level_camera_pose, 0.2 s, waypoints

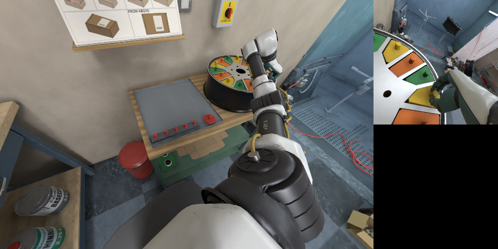R 451 384 614, 0 100 0, 100 0 -1, 9, tips 15 35 124, 23 60 125, 6 59 125, -10 40 62, -20 38 55. Base. Head -40 49. Camera 1371, 4 80 60, 100 -5 0
R613596403500600500600500499009t500500500i500500500m500500500r500500500l500500500 B500500500 E500500

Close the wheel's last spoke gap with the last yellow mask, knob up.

R613597403500600500600500499000t501508498i499496499m500495498l501500500
